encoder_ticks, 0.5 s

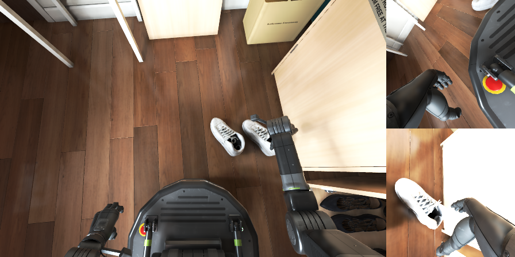R joints 28 13 -3 81 -21 -76 41, 444 -391 114, -44 -18 -88, 71 -67 -22, 96, tips 15 -12 123, 21 106 124, 4 106 125, -13 107 122, -28 105 102. L joints -40 12 4 122 -1 -34 8, 112 287 170, -33 12 -94, -94 1 33, 63, tips 15 -8 124, 21 -86 125, 4 -86 125, -13 -86 122, -27 -88 110. Torso joints 7. Base. Head 0 46. Camera 312 0 870, 23 0 -97, 0 -100 0
2361,2198,2012,2973,1807,1181,2515,96,15,-12,123,21,106,124,4,106,125,-13,107,122,-28,105,102,1589,2184,2093,3434,2033,1659,2143,63,15,-8,124,21,-86,125,4,-86,125,-13,-86,122,-27,-88,110,7,0,0,2048,2047,2572

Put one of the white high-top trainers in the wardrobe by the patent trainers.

2464,2191,2040,2766,1808,1263,2576,96,15,-12,123,21,106,124,4,107,125,-13,107,122,-29,104,102,1589,2184,2093,3434,2033,1659,2143,63,15,-8,124,21,-86,125,4,-85,125,-13,-86,122,-28,-90,109,7,0,0,2048,2047,2572
